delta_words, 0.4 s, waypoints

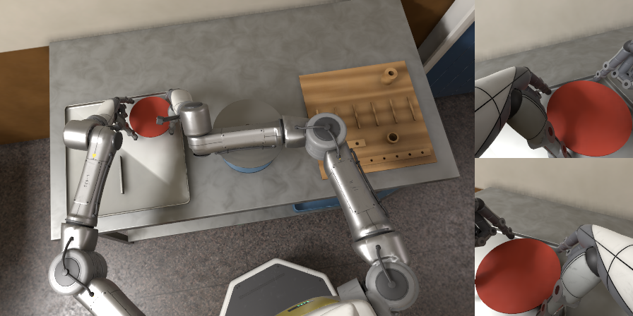R -235 1108 494, -42 91 -6, -10 2 100, 74, tips 9 -10 133, 16 112 134, 6 47 80, -11 44 71. L -345 1108 477, 42 91 8, 22 -1 -98, 74, tips 9 10 133, 16 -112 134, 7 -47 80, -10 -43 71. Base. Camera 1138, -1 95 30, 100 2 0

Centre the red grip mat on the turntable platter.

R left 2 tipaway 0 close 1t500500500i500499500m500500500r500500499 L right 1 close 1t500500500i500500500m500500500r500501500 B500500500
